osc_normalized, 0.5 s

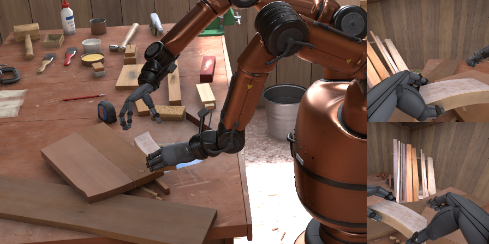R 627 79 189, -21 63 -74, 88 45 13, 80, tips 13 -7 104, 18 84 106, 3 86 105, -10 86 102. L 581 196 143, 50 -58 -64, -82 -55 -14, 44, tips 13 -9 105, 17 -66 105, 3 -65 105, -10 -64 102. Camera 462 1541 985, 3 -88 -48, -100 -1 -6

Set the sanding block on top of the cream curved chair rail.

[0.124, -0.466, -0.061, -0.412, -0.216, 0.293, -0.98, 0.000, 0.000, 0.000, 0.000, 0.000, 0.000, 0.000, 0.000, 0.000, 0.000, 0.000, 0.000, 0.509, -0.439, -0.139, -0.024, -0.002, -0.204, 0.28, 0.000, 0.000, 0.000, 0.000, 0.000, 0.000, 0.000, 0.000, 0.000, 0.000, 0.000, 0.000]
